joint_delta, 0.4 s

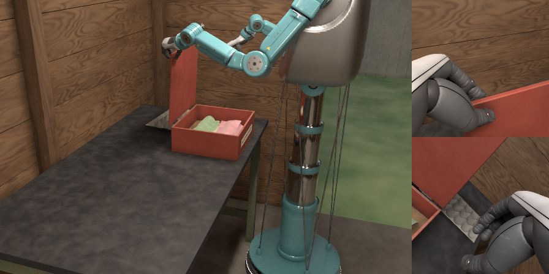R joints 3 25 -13 121 13 -81 23, 412 -248 1138, 0 0 -100, 100 -1 0, 34, tips 15 22 124, 21 72 125, 4 71 125. L joints 29 14 -13 88 45 -57 21, 579 122 1233, 14 -64 -75, -98 0 -18, 3, tips 14 -35 124, 19 -53 126, 5 -53 125. Torso joints 610. Base. Camera -65 1771 1618, 27 -88 -39, -96 -29 1

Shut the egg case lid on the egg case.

R500500500500500500500501t500499500i500501501m500500500 L468507505540502512496497t502481493i500515494m500505498
